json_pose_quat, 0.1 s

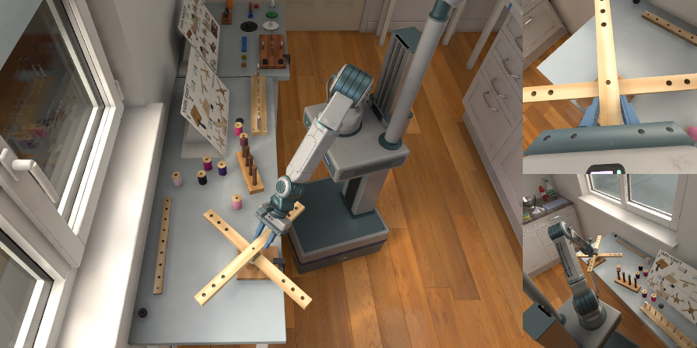R 511 389 877, 48 26 -84, 48 -88 1, 36. Base. Camera 701 989 2065, -18 -58 -79, -96 29 0
{"arm": {"position": [0.511, 0.389, 0.877], "rotation": [0.067, -0.928, -0.240, -0.276], "gripper": 0.036}, "base": [0.000, 0.000, 0.000]}

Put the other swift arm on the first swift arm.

{"arm": {"position": [0.510, 0.390, 0.870], "rotation": [0.067, -0.928, -0.236, -0.282], "gripper": 0.000}}
